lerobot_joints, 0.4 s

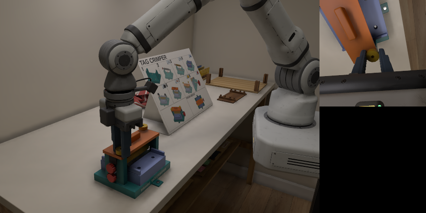R joints -45 41 85 0 54 166, 490 433 117, 0 0 -100, -86 50 0, 26. Torso joints 481. Base. Camera 231 952 437, 28 -90 -34, -95 -31 2
{"j1.pos": -45.3, "j2.pos": 40.8, "j3.pos": 85.5, "j4.pos": -0.1, "j5.pos": 53.7, "j6.pos": 165.6, "grip.pos": 23, "t1.pos": 481.4, "forward.pos": 0.0, "left.pos": 0.0, "turn_left.pos": 0.0}

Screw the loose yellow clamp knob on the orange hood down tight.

{"j1.pos": -45.3, "j2.pos": 40.8, "j3.pos": 85.5, "j4.pos": -0.1, "j5.pos": 53.8, "j6.pos": 165.9, "grip.pos": 37, "t1.pos": 481.4, "forward.pos": 0.0, "left.pos": 0.0, "turn_left.pos": 0.0}
